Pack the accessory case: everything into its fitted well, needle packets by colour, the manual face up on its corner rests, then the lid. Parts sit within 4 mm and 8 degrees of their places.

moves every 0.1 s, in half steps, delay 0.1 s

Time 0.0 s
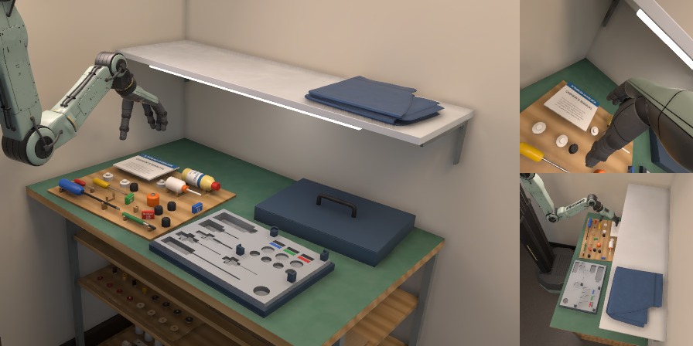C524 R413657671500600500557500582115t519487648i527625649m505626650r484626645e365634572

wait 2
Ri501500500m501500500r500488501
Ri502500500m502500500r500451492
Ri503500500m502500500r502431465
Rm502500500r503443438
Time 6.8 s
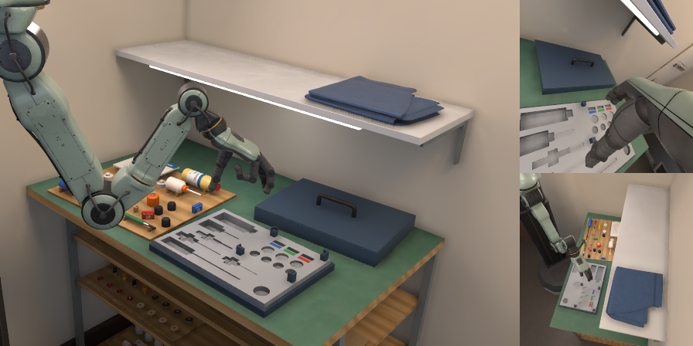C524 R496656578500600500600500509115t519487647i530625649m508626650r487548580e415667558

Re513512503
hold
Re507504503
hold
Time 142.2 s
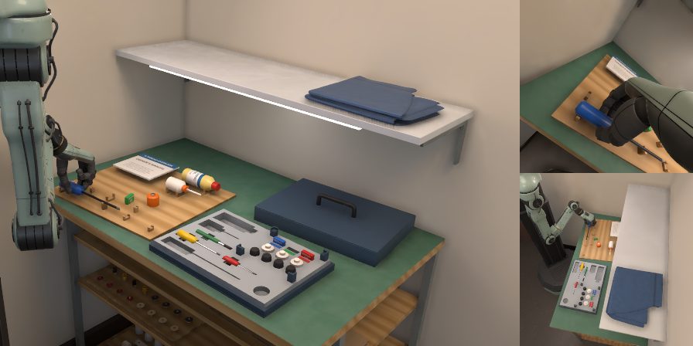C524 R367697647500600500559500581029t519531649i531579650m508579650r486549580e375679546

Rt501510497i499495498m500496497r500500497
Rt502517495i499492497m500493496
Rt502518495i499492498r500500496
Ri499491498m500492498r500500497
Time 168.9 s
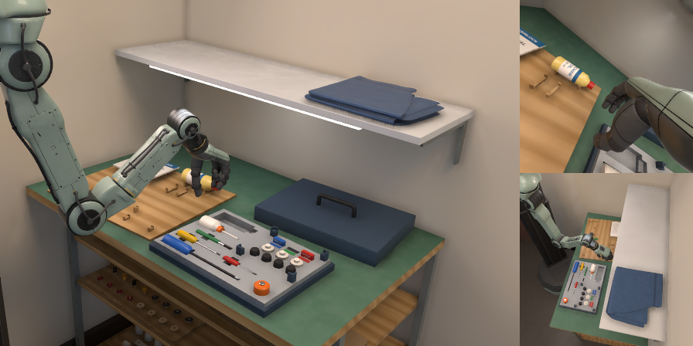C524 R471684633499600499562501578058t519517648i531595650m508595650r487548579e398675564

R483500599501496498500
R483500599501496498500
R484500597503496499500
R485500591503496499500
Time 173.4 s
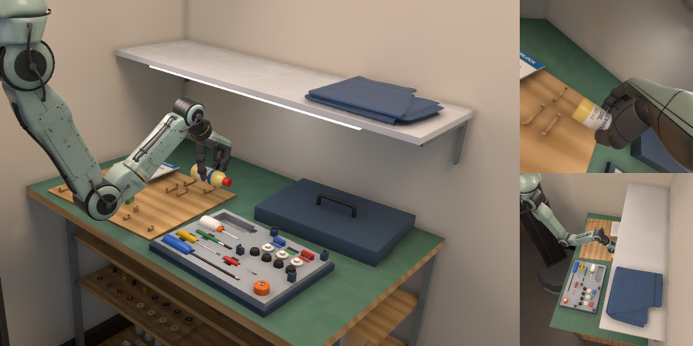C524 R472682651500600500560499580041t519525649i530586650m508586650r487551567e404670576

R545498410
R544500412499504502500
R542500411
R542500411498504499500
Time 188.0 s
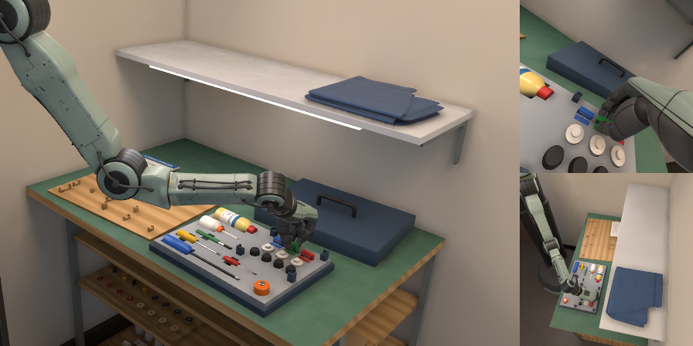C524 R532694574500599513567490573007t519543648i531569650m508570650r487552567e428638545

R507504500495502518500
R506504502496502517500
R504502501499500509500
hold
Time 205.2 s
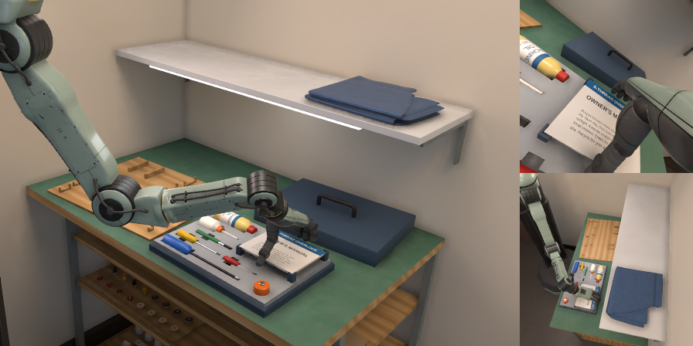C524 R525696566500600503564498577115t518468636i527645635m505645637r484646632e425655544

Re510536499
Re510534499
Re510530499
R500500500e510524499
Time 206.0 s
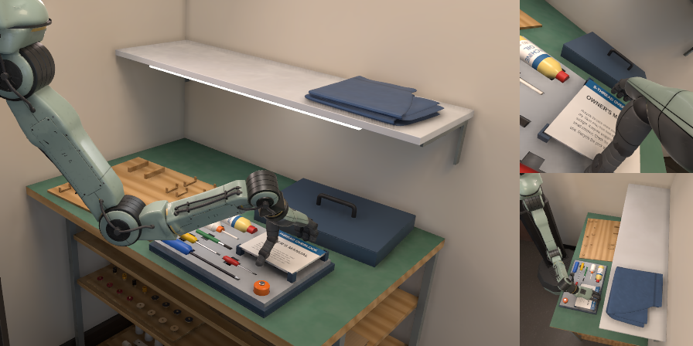C524 R525696566500600503564498577115t518468636i527645635m505645637r484646632e429668544

hold
hold
hold
hold
R500480500
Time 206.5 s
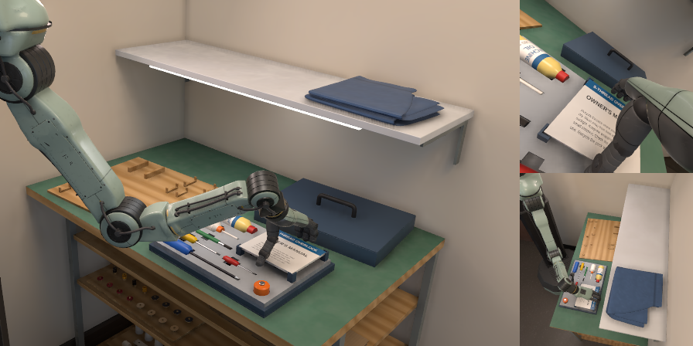C524 R525696566500600503564498577115t518468636i527645635m505645637r484646632e429669544

R501454503
R504428508501500498500
R510416514504500498500
R525424535509498494500
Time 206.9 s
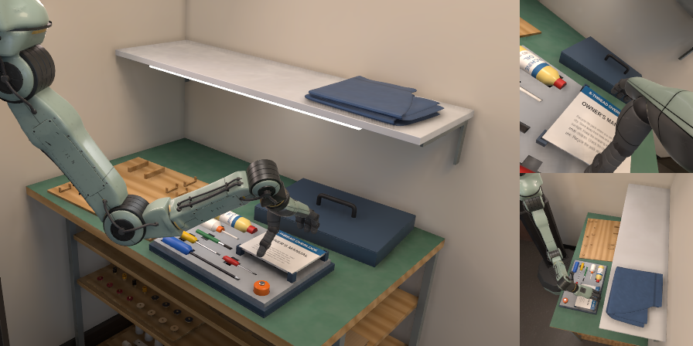C524 R525687567500600504564497577115t518468636i527645636m505645637r484646632e432667544

R541444558514498490500
R548470572516498487500
R552492577518496483500
R554500581521496483500
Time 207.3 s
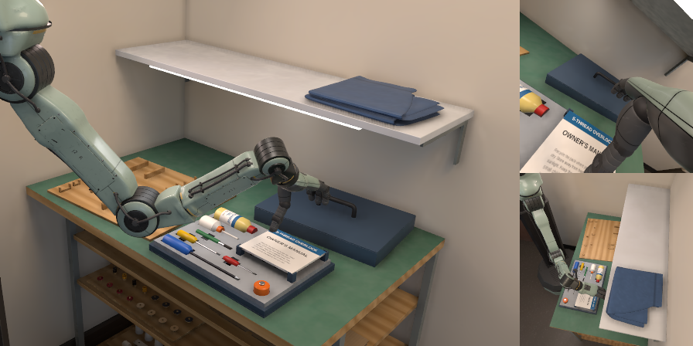C524 R535674581508599514562484577115t518468636i527645636m505645637r484646632e439662548

R554502581521498483500
R554504581521498483500
R554504581521498483500
R554504579519498482500
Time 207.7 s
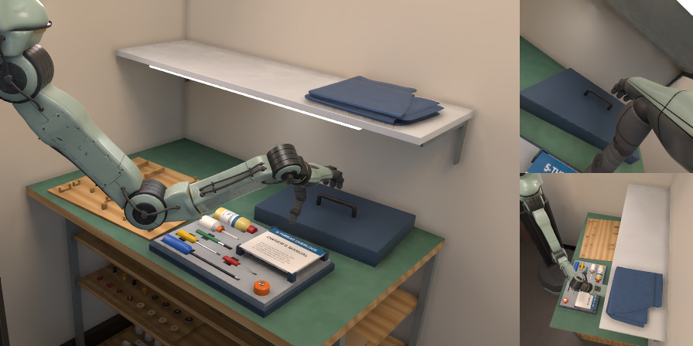C524 R546674597518595527558468575115t518468636i527645636m505645637r484646632e442659552

R554504579519498482500
R554504579519498482500
R551506572518498483500
R535516549513498487500
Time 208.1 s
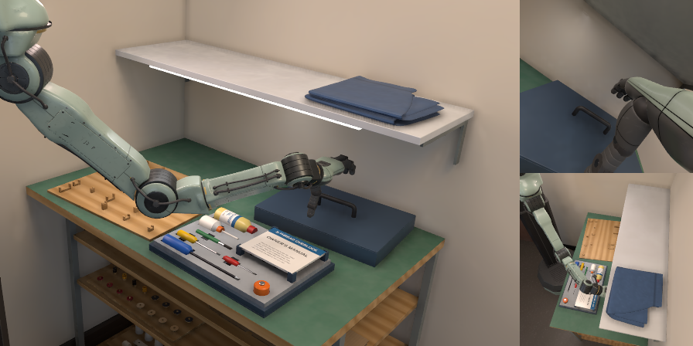C524 R558674615528587541551451570115t518468636i527645636m505645637r484646632e447654557

R518524527507500493500
R508518510505502496500
hold
hold
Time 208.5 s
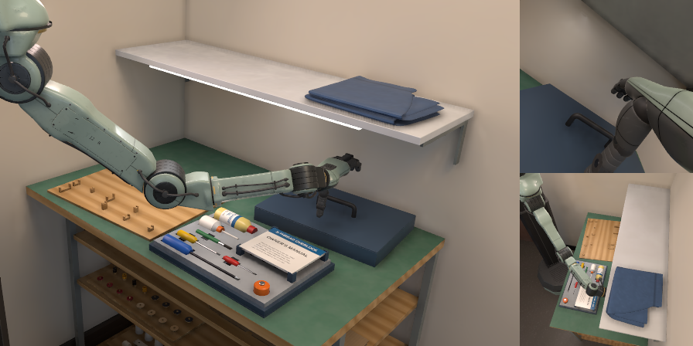C524 R564677623532582547547443567115t518468636i527645636m505645637r484646632e450650560

hold
hold
Rt502501501i501497503m500499501r500498501
Rt505506505i502491508m501494505r499477506
Rt499514509i503485511m502488509r500426494
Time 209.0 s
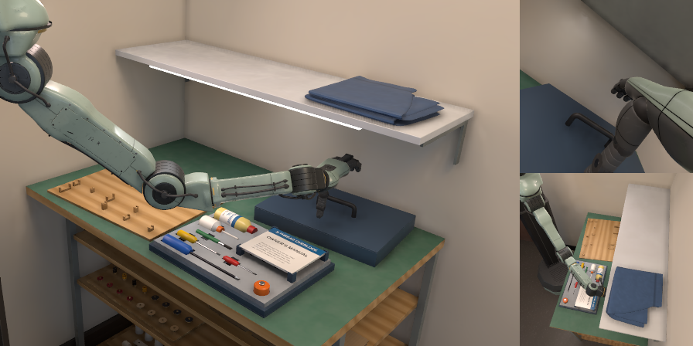C524 R564677623533582547547443567115t518468636i527645636m505645637r484645632e450651560

Rt498517509i502484510m502488509r502413465
Rt502512506m502487508r504438447
Rt503506503
Rt500503501
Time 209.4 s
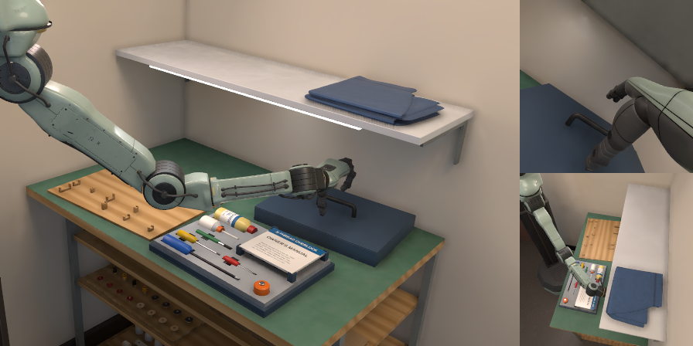C524 R564677623533582547547443567115t519484646i530628648m508631647r485553601e450651560

Rr500499492
Rt499503501i501498501m500497500r500500494
Rt500506501i501494501m500494500
R501502503t500508501i500491501m500491500
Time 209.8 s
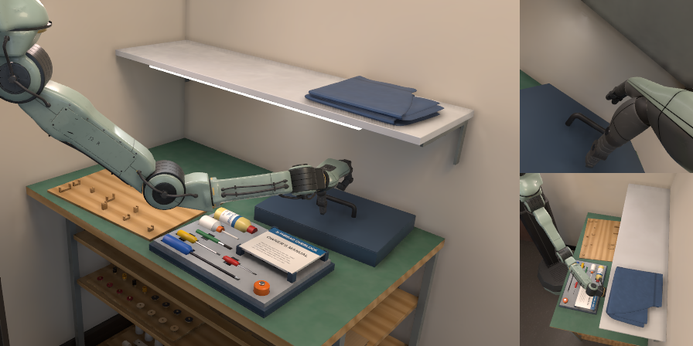C524 R564677623533582547547443567115t520489648i531624650m508625650r487548580e450651560

Rt500509500i500492499m500490500
R502502501t500510500i500493499m500490500
R502502501t500510500i500493499m500490500
Rt500510500i500492500m500490500
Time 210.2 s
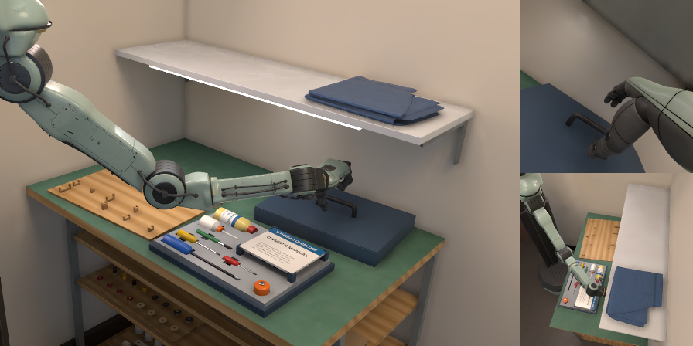C524 R564678624533582547547443567091t520501649i531612650m508612650r487548580e450650560

R502502501t500511500i500490500m500489500
R502502501t500511500i500490500m500489500
R499502502t500511500i500489500m500489500
R499502502t500510500i500490500m500490500
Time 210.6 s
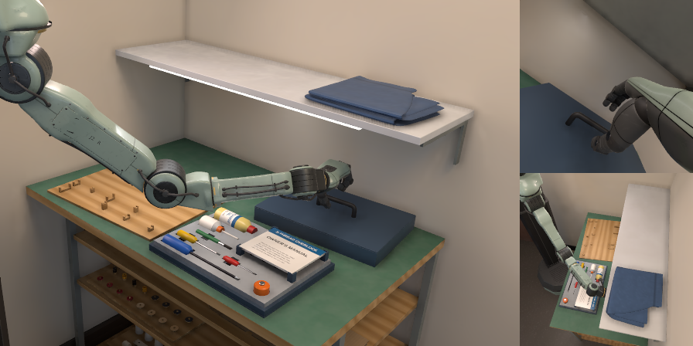C524 R564678624533582547547443567065t520515649i531599650m508598650r487548580e450650560

R502502501t500509500i500489500m500490500
R502502501t500509500i500489500m500490500
Rt500508500i500495500m500495500
R499502502t500503500i500495500m500496500
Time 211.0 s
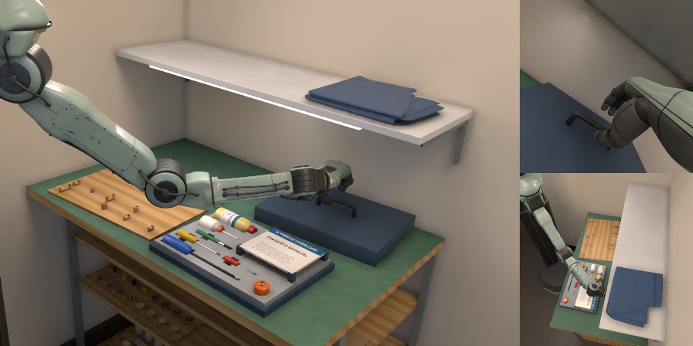C524 R565679624533582547547443567042t520525649i531587650m508586650r487548580e451650560

R502502501500498500500t500503500
R502502501t500502499m500498499r500500499
R502500501t500501500m500499500r500500499
R499502502r500500501
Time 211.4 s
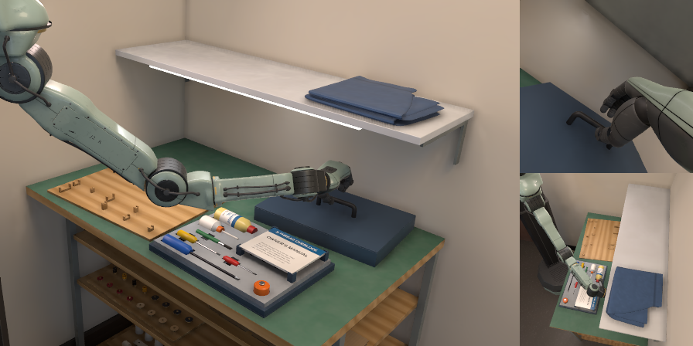C524 R565679624532582547547443567033t520530649i531582650m508582650r487548580e451649560

R501502503r500500501
R502504501t500501500
R507514507
R510526514
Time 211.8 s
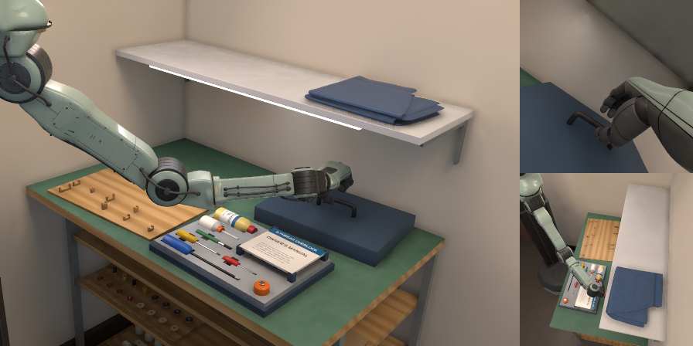C524 R565680625532582547547443567033t520530649i531582650m508582650r487548580e452649561

R512530518
R511528517
R506516509
hold
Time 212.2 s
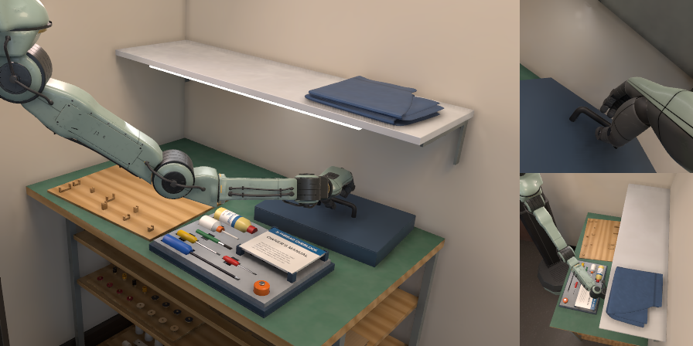C524 R567687629532582547547443567032t520531649i531582650m508582650r487548580e456643563

hold
hold
Rt500502500i500498500m500498500
Rt500505500i500495500m500495500
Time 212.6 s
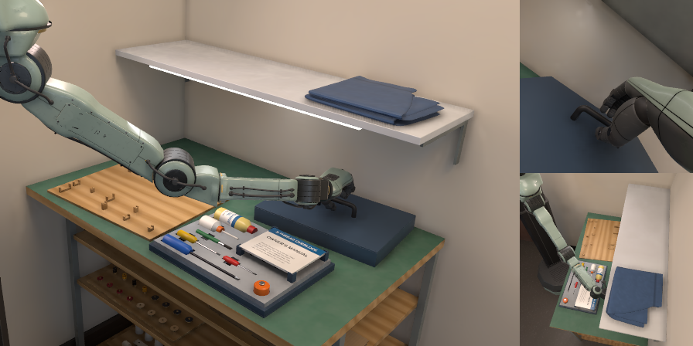C524 R568686628532582547547443567032t520531649i531582650m508582650r487548580e456643563

Ri500495500m500495500
Rt500504500i500494500m500495500
Rt500504500i500494500m500495500
Rt499504500i500494500m500495500
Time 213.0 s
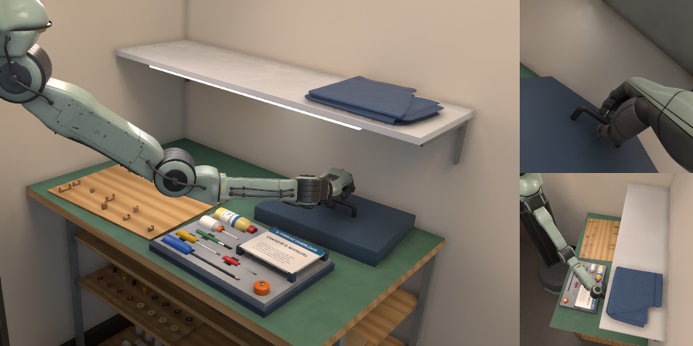C524 R568686628532582547547443567020t520536649i531575650m508575650r487548580e456643563

Rt499504500i500494500m500495500
Rt500504500i500494500m500495500
Rt500499500i500494500m500495500
Rt500502499i500498499m500499499
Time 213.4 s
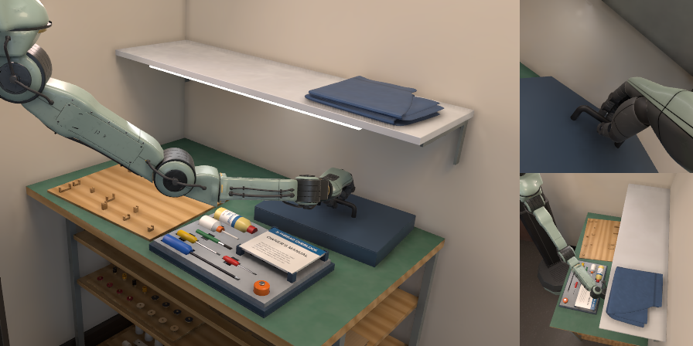C524 R568686628532582547547443567011t519539649i531569651m508570650r487548580e456643563

Rt501512497i499494498m500496498r500500498
Rt502522493i498491496m499493496r500500496
Rt503527491i497487495m499489495
Rt503525491r500500496
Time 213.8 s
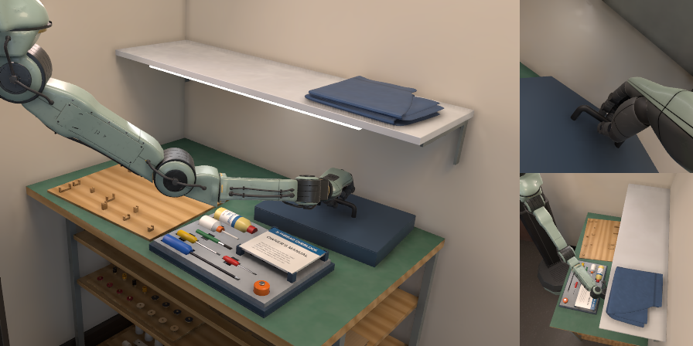C524 R568687628532582547547443567008t520541648i531568650m508569650r487548577e456643563

R500494500t503525491i497486495m499488495r500500497
R500474500r500500497
R500450500r500501497
R496418495
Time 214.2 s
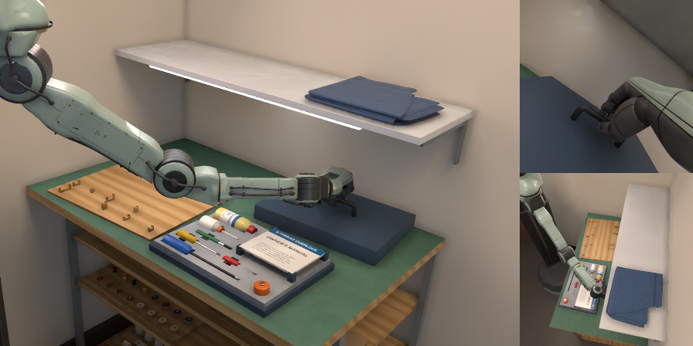C524 R568682629532582547547443567007t519541649i530567650m508568650r487549573e455644563

R486404488r500501497
R470426473500502500500
R456460461m500490495r500501497
R447480450499502502500
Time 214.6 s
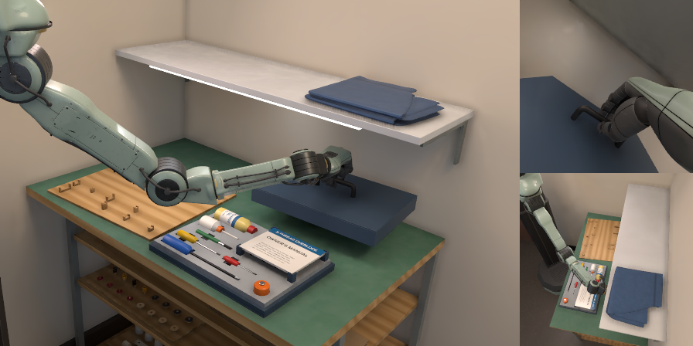C524 R563668625533582546548443567007t519541649i530567650m508567650r487550570e451649561

R434486440499502502500
R423494432501502503500r500501499
R419498430501502503500
R420498428501502503500
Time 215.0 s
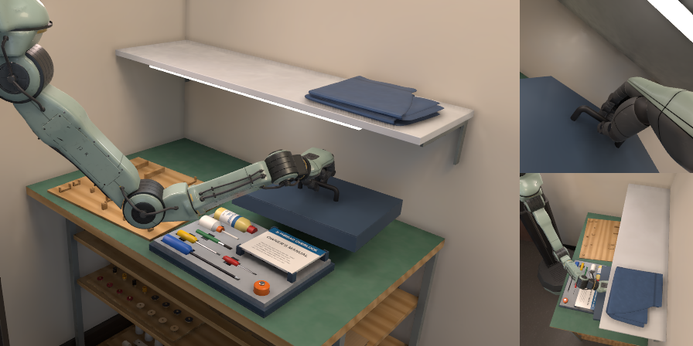C524 R548666611533583545550444566007t519541649i530567650m509568650r487551568e439662555

R422500429501502503500
R422500429501502503500
R419498430499502502500
R419498430498502503500
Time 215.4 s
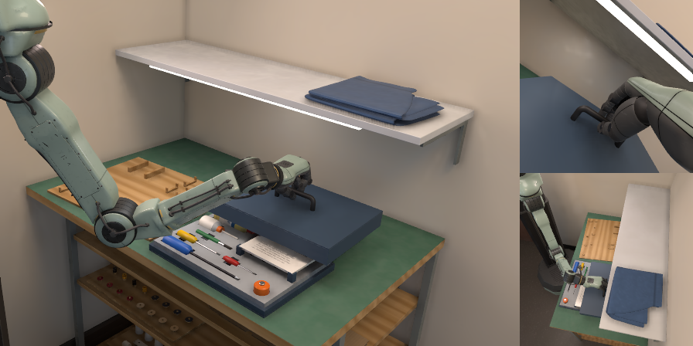C524 R531667596533583545552444565007t519541649i530567650m509568650r487551567e424672549

R419498430499502504500
R422500429
R424500430501502503500
R429498436498502503500
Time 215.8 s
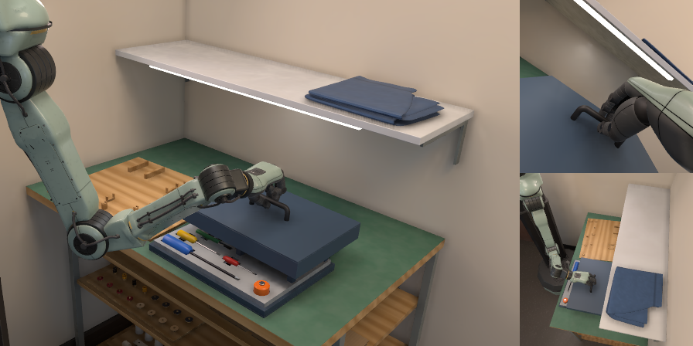C524 R511667578533584543555445563007t519541649i530567650m509568650r487551567e406680543

R445498452
R465500470501500503500
R484500485
hold
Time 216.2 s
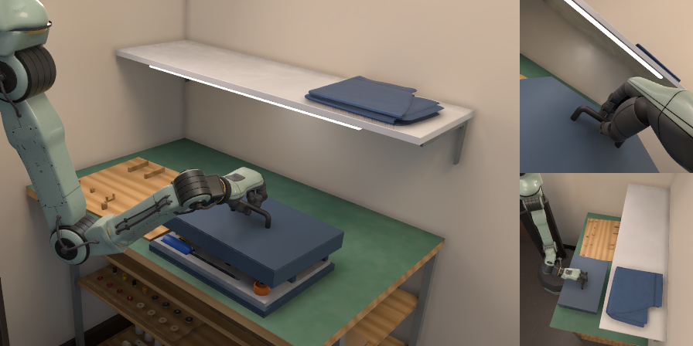C524 R503667571533584543556446563007t519541649i530567650m509567650r487551567e401681542

hold
hold
R499504502496498502500
R501510503494498506500
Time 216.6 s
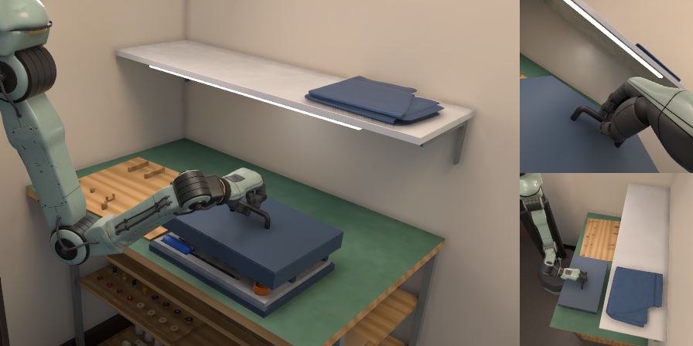C524 R503667571532585543556447563007t519541649i530567650m509568650r487551567e401681542

R501514503
R500514500
R498516499
R498514499
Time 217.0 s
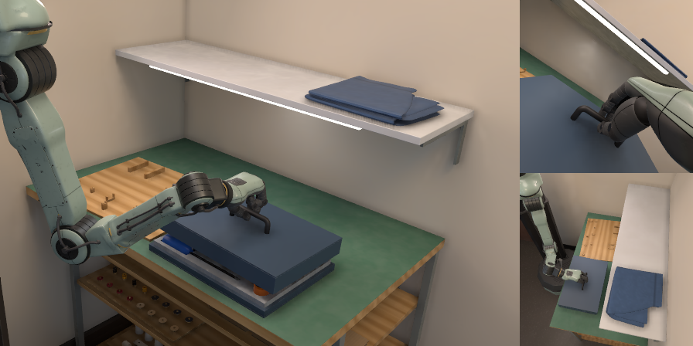C524 R503672571530586541557450565007t519541649i530567650m509568650r487551567e400681542

R498514499
R498514499
R498516499
R496516499
